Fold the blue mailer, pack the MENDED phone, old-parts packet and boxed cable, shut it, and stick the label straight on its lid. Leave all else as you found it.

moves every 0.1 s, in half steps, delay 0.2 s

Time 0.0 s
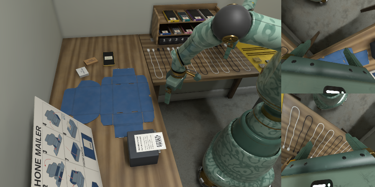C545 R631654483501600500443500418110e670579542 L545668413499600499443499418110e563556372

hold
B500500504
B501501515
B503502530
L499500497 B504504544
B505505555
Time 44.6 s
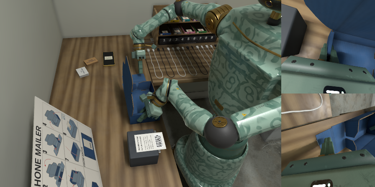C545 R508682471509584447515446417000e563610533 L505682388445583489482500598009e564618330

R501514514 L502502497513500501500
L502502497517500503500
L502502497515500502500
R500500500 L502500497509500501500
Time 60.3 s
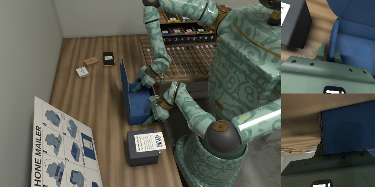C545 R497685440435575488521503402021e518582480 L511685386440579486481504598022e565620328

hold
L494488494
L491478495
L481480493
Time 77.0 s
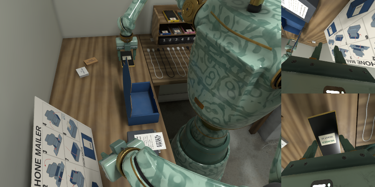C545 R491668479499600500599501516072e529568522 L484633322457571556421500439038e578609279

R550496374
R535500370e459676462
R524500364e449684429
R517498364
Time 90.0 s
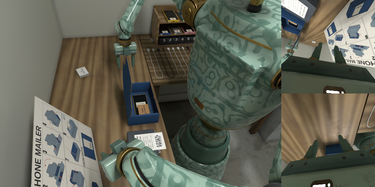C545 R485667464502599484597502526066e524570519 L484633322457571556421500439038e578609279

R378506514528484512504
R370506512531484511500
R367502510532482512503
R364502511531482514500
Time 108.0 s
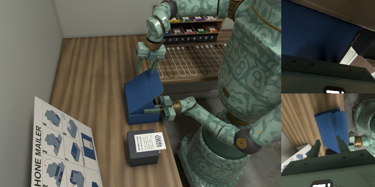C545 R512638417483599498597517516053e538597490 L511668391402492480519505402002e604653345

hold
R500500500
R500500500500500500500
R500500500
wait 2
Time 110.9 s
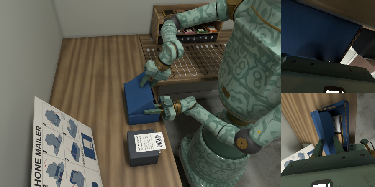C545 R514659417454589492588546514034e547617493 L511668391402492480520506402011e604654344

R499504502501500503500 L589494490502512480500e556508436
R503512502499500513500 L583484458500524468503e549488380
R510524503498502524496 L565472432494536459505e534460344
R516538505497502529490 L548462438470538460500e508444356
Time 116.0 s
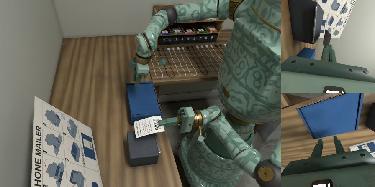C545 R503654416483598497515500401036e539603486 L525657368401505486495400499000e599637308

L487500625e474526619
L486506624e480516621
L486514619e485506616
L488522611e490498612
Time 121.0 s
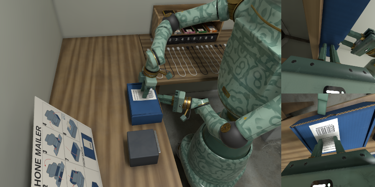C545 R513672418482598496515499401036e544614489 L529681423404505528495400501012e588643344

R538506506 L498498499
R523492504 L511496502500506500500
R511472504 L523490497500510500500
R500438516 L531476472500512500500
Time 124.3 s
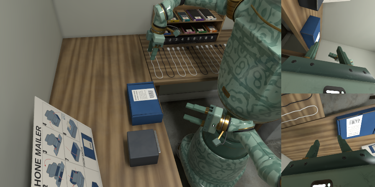C545 R520641454483598497516500401060e557593523 L553653378410505544495400502060e600617290

hold
hold
hold
hold
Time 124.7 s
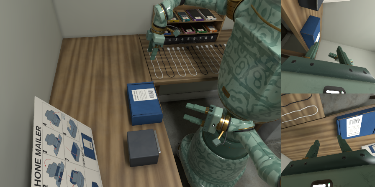C545 R520641454483598497516500401060e557593523 L553653378410505544495400502060e600617290

done
